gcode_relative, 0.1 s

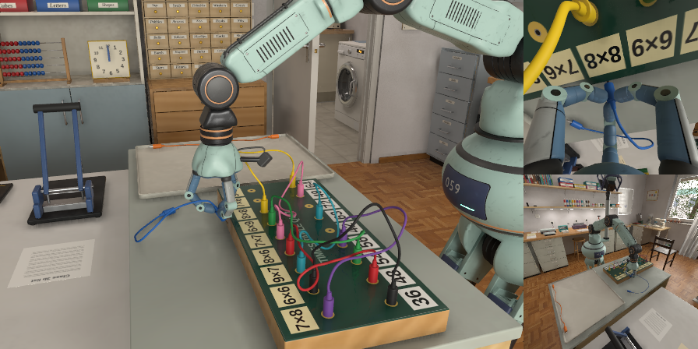R 645 2 45, 1 -1 -100, 71 70 0, 11, tips 0 -13 131, 12 7 131, -12 5 130. Base. Camera 768 777 436, -24 -90 -37, -96 26 0

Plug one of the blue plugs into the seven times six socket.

G91 G1 X-0.5 Y0.1 Z0.0 A0.0 B0.0 C0.0 S0.0
M100 (index) 1.8 1.3 1.7
M100 (middle) -0.3 1.2 0.5
